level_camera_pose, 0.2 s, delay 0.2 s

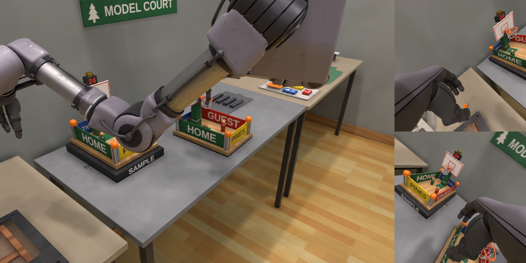R 9 500 1167, -6 100 -2, -86 -4 50, 67, tips 15 6 124, 24 87 125, 5 88 126, -11 40 66, -27 38 59. L -481 391 701, 0 100 0, 72 0 -69, 39, tips 15 -20 124, 23 -74 125, 5 -74 125, -11 -40 66, -27 -38 60. Base. Camera 753, 0 49 87, 100 -1 0
R502625542494600498414496550067t500500500i500500500m500500500r500500500l500500500 L380598425500600500572500431039t500500500i500500500m500500500r500500500l500500500 B500500500

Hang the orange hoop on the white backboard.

done
